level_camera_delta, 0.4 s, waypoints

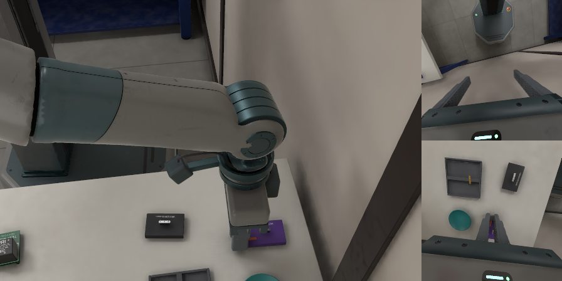R 42 665 350, 0 100 -3, -8 3 100, 12. L 43 370 913, 0 100 0, -3 0 100, 128. Camera 684, 0 78 63, 100 0 0

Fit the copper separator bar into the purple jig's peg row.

R499500500500500500495 L500500500500500500500
